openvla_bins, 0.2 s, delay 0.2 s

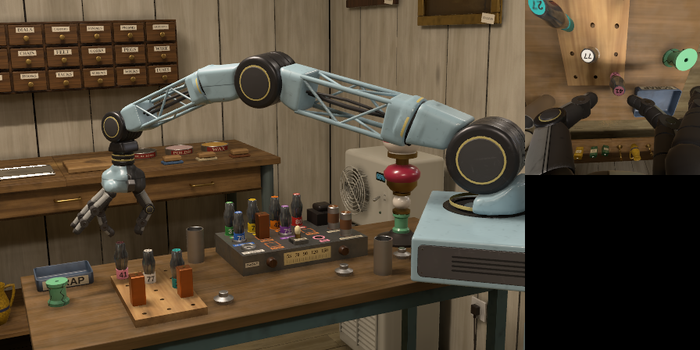R -372 143 1810, -2 98 20, -94 5 -35, 51, tips 0 -38 176, 30 124 157, 0 36 178, -30 125 157. Base. Camera 669, -3 -98 -21

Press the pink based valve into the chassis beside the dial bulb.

127 129 128 128 127 129 86 128 128 128 128 128 128 128 128 128 128 128 128 128 128 128
